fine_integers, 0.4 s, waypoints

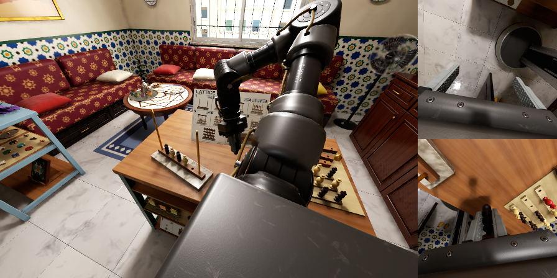R 204 -522 952, -31 14 -94, -42 -91 0, 19. L 376 87 1009, 0 0 -100, -97 -22 0, 110. Base. Head -62 40. Camera 90 -75 1373, 36 -68 -64, -88 -47 0
20394,-52177,95240,-29508,6539,5225,1900,37616,8699,100887,-24543,19579,-60,11000,0,0,0,-10770,6964

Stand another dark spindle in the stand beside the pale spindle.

35476,-48895,92358,-29506,6547,5123,0,37634,8698,100879,-24552,19587,-47,11000,2,4,3,-10757,6967
